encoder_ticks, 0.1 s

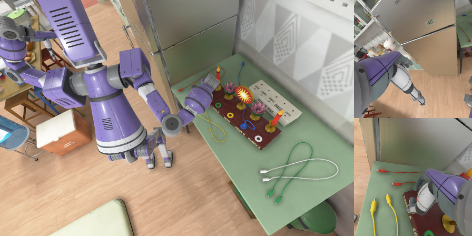R joints -41 20 79 118 98 -70 -33, 109 -503 80, -1 17 -99, 99 -15 -3, 12, tips 17 28 106, 17 67 108, 6 44 74, -10 40 66. L joints 127 67 -22 130 124 -111 42, 267 217 429, 0 0 -100, -82 57 0, 96, tips 15 12 123, 21 -106 124, 4 -106 125, -13 -107 122. Torso joints 395. Base. Camera -556 -434 924, 51 11 -85, -8 -98 -17
1578,2271,2947,3393,3168,1250,1675,12,17,28,106,17,67,108,6,44,74,-10,40,66,3489,2811,1795,3528,3456,787,2526,96,15,12,123,21,-106,124,4,-106,125,-13,-107,122,395,0,0,2048

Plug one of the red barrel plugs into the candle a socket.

1613,2323,2886,3346,3212,1219,1629,13,17,28,106,17,67,107,6,44,75,-10,40,66,3490,2810,1794,3528,3456,787,2526,96,15,12,123,21,-106,124,4,-106,125,-13,-107,122,395,0,0,2048
